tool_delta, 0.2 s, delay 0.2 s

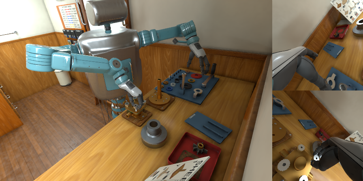R -42 444 559, -1 100 0, 78 0 -63, 16, tips 15 29 124, 23 59 125, 6 62 125. L 301 345 720, 0 100 0, -44 0 90, 96, tips 15 12 123, 24 -106 124, 6 -106 125. Base. Camera 1397, -5 54 84, 100 9 0

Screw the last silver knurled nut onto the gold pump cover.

R500498512500500431485t500515496i499493498m500492497 L500500500t500500500i500501500m500500500 B500500500
